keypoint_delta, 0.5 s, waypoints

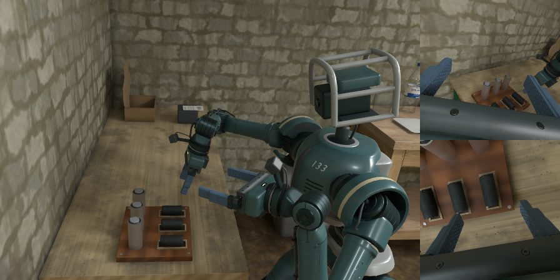R -49 637 1094, -31 95 -4, -9 1 100, 86. L 45 422 736, -83 7 55, 55 3 83, 110. Base. Camera 780, 2 40 92, 100 -6 0

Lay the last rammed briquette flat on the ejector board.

R558456506487495475485495523 L500501500499500500499500500 B500500500
